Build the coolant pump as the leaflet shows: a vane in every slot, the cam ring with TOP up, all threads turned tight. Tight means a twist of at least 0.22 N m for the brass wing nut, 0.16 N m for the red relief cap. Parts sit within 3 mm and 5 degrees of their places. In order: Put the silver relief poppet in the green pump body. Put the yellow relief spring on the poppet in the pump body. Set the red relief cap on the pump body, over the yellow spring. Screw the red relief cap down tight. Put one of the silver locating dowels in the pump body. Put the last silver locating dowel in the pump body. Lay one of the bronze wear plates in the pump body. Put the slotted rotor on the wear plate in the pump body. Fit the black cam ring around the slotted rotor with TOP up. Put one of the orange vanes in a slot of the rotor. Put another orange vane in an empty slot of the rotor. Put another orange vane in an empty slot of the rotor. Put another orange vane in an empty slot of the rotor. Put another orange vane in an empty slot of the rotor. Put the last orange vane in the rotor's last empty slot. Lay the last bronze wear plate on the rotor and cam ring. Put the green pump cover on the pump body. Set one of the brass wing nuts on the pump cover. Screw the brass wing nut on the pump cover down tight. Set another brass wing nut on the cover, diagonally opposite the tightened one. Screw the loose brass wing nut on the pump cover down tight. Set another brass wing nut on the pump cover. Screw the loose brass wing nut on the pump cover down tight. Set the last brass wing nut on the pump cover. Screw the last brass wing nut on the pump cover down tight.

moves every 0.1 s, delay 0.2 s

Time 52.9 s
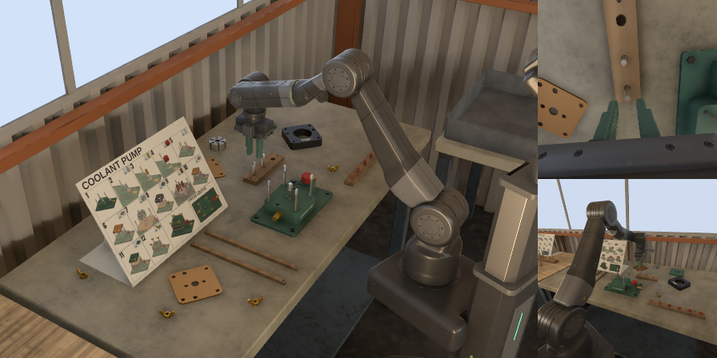C533 R492770691500600500586500449024e551673631

R501515499
R501513499
R501511499
R501506499
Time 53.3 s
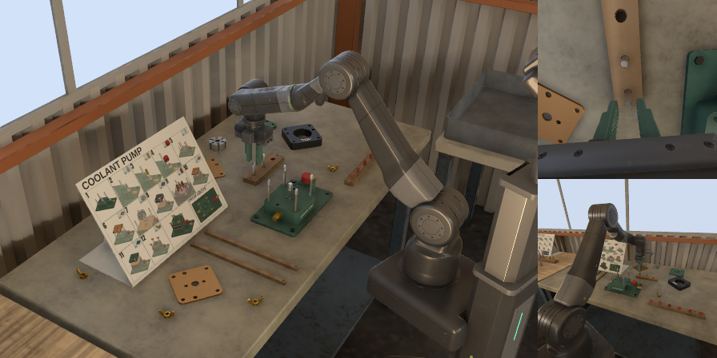C533 R491777691500600500586500449024e549675633

hold
R501499500
R501499500500500500476
hold
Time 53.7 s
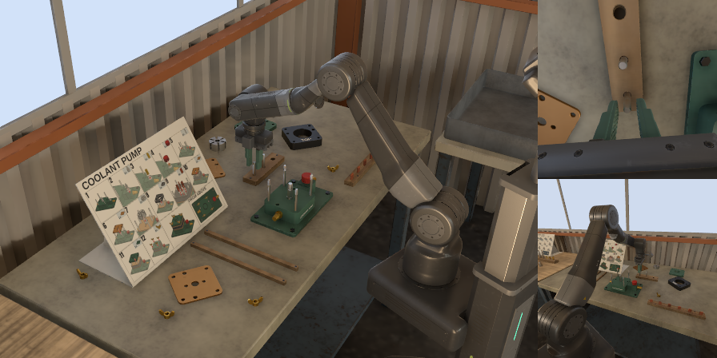C533 R491780690500600500586500448024e548676633

hold
hold
hold
hold
